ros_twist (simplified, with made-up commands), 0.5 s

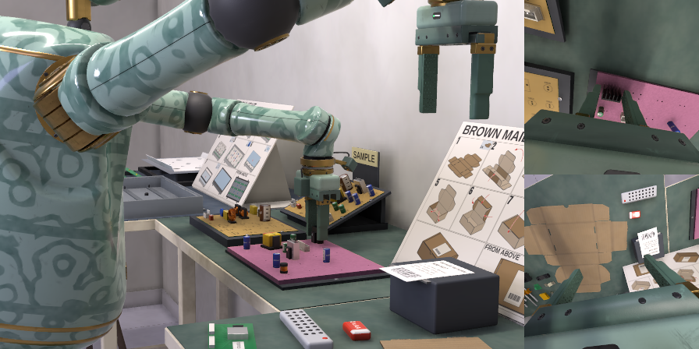R 508 -426 322, 0 0 -100, 0 100 0, 110. L 562 186 36, 0 0 -100, 10 -99 0, 39. Base. Camera 26 -1262 374, 28 95 -14, 96 -28 0

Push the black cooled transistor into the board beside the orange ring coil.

right_twist: {linear: {x: 0.000, y: 0.000, z: 0.000}, angular: {x: 0.00, y: 0.00, z: 0.00}}
right_gripper: {position: 0.110}
left_twist: {linear: {x: 0.001, y: 0.000, z: 0.009}, angular: {x: 0.00, y: 0.00, z: 0.00}}
left_gripper: {position: 0.000}
cmd_vel: {linear: {x: 0.000, y: 0.000}, angular: {z: 0.000}}
